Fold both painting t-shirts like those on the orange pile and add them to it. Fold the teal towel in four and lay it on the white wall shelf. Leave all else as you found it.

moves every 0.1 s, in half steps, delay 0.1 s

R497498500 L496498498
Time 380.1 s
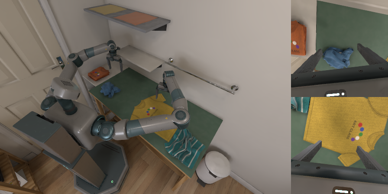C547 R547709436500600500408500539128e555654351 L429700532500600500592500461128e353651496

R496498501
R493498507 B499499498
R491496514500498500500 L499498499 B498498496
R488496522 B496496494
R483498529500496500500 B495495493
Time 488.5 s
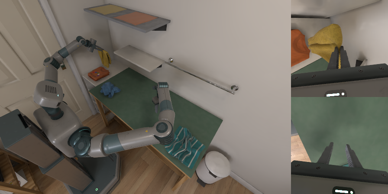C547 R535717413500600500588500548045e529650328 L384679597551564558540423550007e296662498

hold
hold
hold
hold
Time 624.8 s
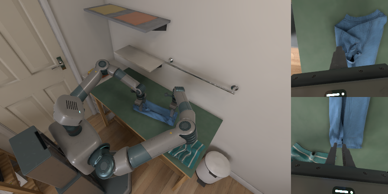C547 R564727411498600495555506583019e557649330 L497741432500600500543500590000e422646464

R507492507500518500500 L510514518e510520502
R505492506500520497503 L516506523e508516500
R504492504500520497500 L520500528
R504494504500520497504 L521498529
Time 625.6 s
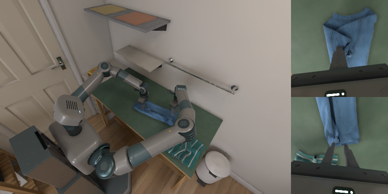C547 R567725413498600495573505568032e556648332 L504743441500600500543500590000e425651464

R503494506500520500500 L523498531
R502494509501518499504 L524498530501500499500
R502496509500516497500 L527500530503500497500
R502496509500518497500 L527500530
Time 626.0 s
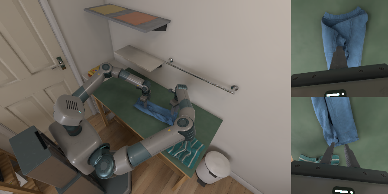C547 R568725414498600495581505559036e556648333 L508743447500600500543500590000e427653463

R502494509499518499500 L525500531503500497500
R502494509500518500504 L525498531503500497500
R504496510500516500500 L525498531506500497500
R501496510500516500500e490498522 L525498531
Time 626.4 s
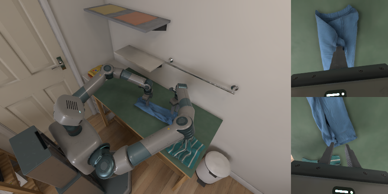C547 R569724416497600495586505550040e555648335 L513743452501600502543498590000e430655462

R502494511499518499500e489500521 L525500531
R502492511500518497505e490498522 L523494528503502497510
R504492510499520499500 L515472514506512497508
R504492510499520499504 L506442495509524498513
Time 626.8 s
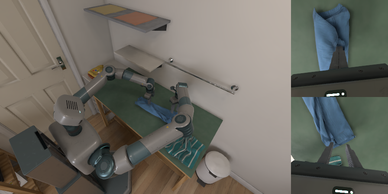C547 R570724418498600495591504540045e553647338 L517742457502600504545495589006e432656460

R502492511499522499500 L500422482510532496500
R502492511500522497500 L494418478509532498500e492448488
L494442484507522499500e496464490
Le502484493
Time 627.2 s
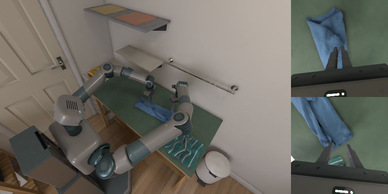C547 R570723420498600495596504529049e552647341 L517730454505599509560490579013e430647459

R500496500500502500500
hold
hold
hold
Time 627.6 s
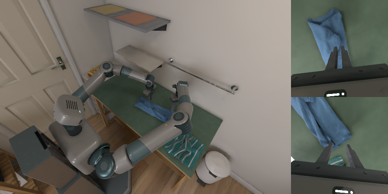C547 R571723420497600495596504528049e552647341 L517729453504599510561490579013e431647458

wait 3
L499500501
hold
hold
L497498500
hold
hold
L487504506496496501508
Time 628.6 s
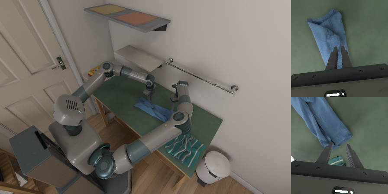C547 R571723420498600495596504528049e552647341 L517729454504599510561490579013e431647458

L477512513494494503517
L469518520491490502500
L466520520491490502508
L468520518491488502500
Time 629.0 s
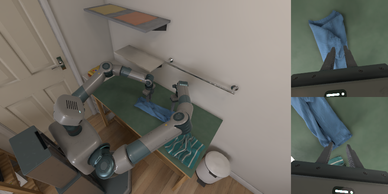C547 R571723420498600495596504528049e552647341 L514731456503600506558493581038e428649461

L469520517493490504509
L468520518493490504500
L469518517493490504500
L477514513
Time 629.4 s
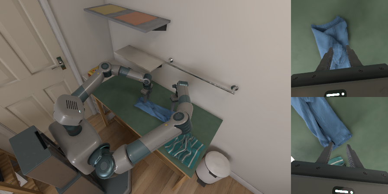C547 R571723420498600495596504528049e552647341 L509735459501600502553498585047e424652465

L487506506
hold
hold
L499508499
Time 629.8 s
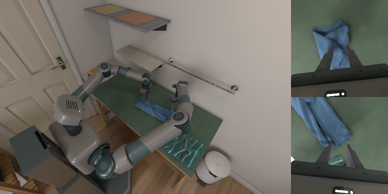C547 R571723420498600495596504528049e552647341 L507737460500600500551500586047e423653466

L499516499
L499524499
L497526500
L497526500
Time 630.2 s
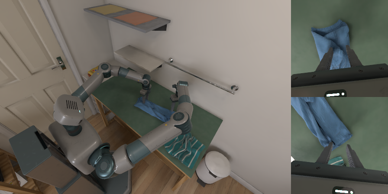C547 R571723420498600495596504528049e552647341 L507740460500600500551500586047e424655466

L497526500
L499526499
L499524499
L499516499
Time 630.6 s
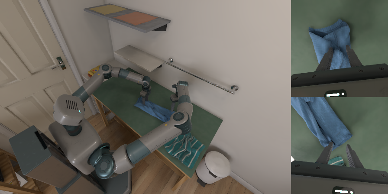C547 R571723420498600495596504528049e552647341 L507745460500600500551500586047e424657466

hold
hold
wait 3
L497502497500500500506
L495502494500500500512
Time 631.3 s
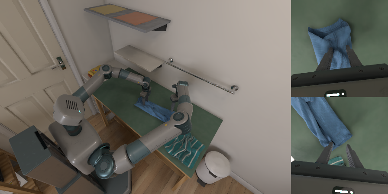C547 R571723420498600495596504528049e552647341 L507746460500600500551500586048e424658466

L493502493
L493500493500500500506e500496497
L493500493
L495498491500500500506
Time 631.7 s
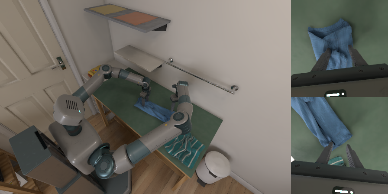C547 R571723420498600495596504528049e552647341 L506746460500600500551500586064e424657466

L493500490
L492500491500500500506
L493500493
L493500493501500499506
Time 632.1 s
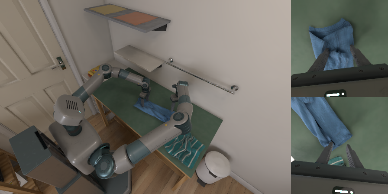C547 R571723420498600495596504528049e552647341 L506746458500600500551500586076e423656466

L493500493
L493500493500500500506
L493500493
L495500491500500500506
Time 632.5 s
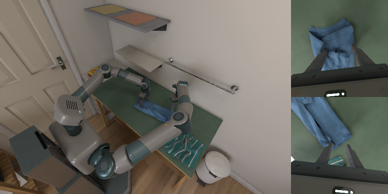C547 R571723420498600495596504528049e552647341 L505746457500600500551500586088e423656466

L495500491
L495498491
hold
hold
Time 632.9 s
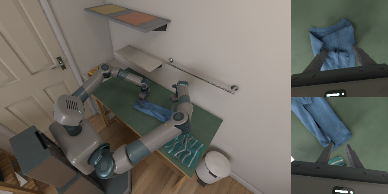C547 R571723420498600495596504528049e552647341 L504746456500600500551500586093e423655466

hold
L497500500497500500500
L497500500496500501500
L497500500494500503500
L499500499494500503505
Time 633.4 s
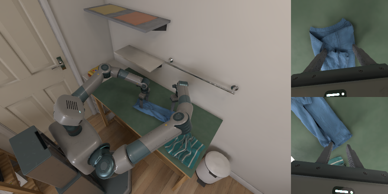C547 R571723420498600495596504528049e552647341 L504746456499600498551502586093e423656467

L497500497
L496500496500500500505
L495500494
L495500494500500500505
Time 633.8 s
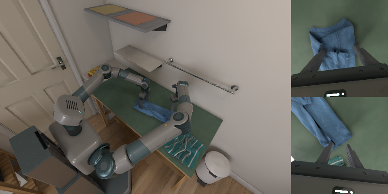C547 R571723420498600495596504528049e552647341 L504746455498600497551504586103e423657467

L495500494
L496498496500500500505
L495498494
L495498494500500500504
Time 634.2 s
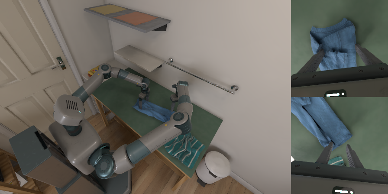C547 R571723420498600495596504528049e552647341 L504746455498600497551504586113e423656467

L495500494
L496500496500500500505
L495500494
L495498494501500499505
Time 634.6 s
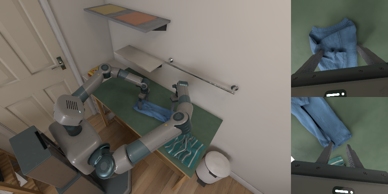C547 R571723420498600495596504528049e552647341 L503746454498600497551504586122e422656467

L495498494
L496498496
hold
L497498497
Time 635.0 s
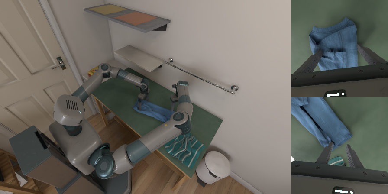C547 R571723420498600495596504528049e552647341 L503746453499600497551503586127e422656467

hold
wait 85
R501494499500504500500 L499480499
R507488499500510500500 L499460499
R513484499501514499500 L499444499
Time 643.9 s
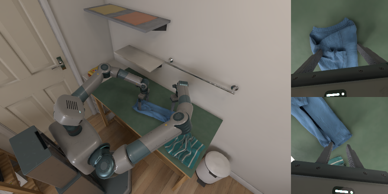C547 R571722420497600495597504526049e552647341 L503744453499600497551503586127e422655467

R514482498501516499500 L502442496500500500481
R519484497500520497500 L522454483500498500500
R523488495500524497500 L547470466501498499473
R527490497500526497500 L565480452504496499500
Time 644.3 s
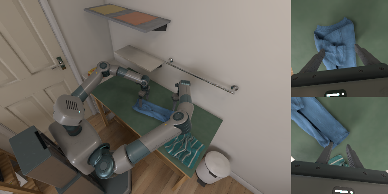C547 R575720420498600495599503515049e552646341 L506736451499600497550503587089e424651464

R529490496501528499500 L571484447504496499482
R529488496501528499500 L571484444504496499500e572498446
R526488496501528499500 L569486448503496497496e569500445
R521488497503526497500 L562496452
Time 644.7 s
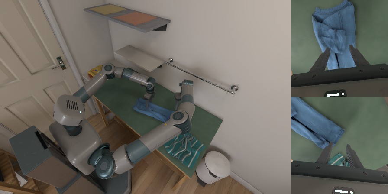C547 R580718419498600496600502498049e552646341 L519733441499600499548501588067e436650455

R517490498504524496500 L553506460501498499495
R516490499504522496500 L547514466
R513490499504520496500 L543514470
R507492499 L529510479
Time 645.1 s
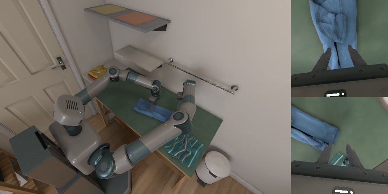C547 R583717419499600499599501484049e552646340 L528735435499600500547500588062e445653448

L513504488
hold
R497496500
hold
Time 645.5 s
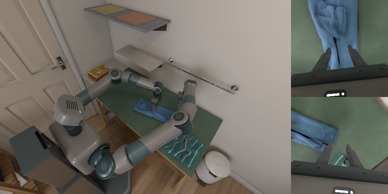C547 R584717419500600500598500482049e552645340 L530736433500600500547500588062e447654447

L497500500
L497508500
L497520500
L497528500
L497530500
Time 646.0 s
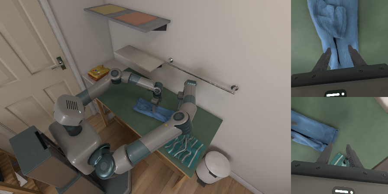C547 R584717419500600500598500482049e552645340 L530738434500600500547500588062e447655447

L496530498
L496530498
L496530498
L497528500
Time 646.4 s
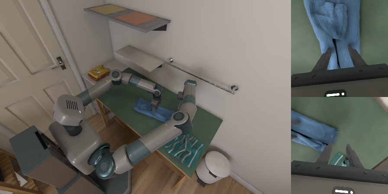C547 R584717419500600500598500482049e552645340 L530744433500600500547500588062e448658447

L497520500
hold
hold
L497502500
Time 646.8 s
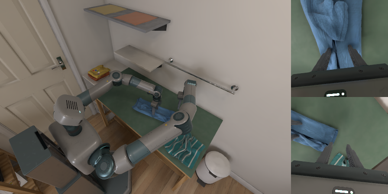C547 R584716419500600500598500482049e552645340 L530746433500600500547500588062e448660448

hold
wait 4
L499502501500502500506
L500502503500502500511
L500502506
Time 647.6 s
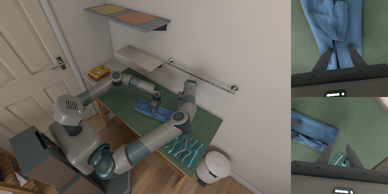C547 R584716419500600500598500482049e552645340 L530747434500600500548501588062e448660447

L501502507501500499517
L502502509
L502502509501500499515
L501502507
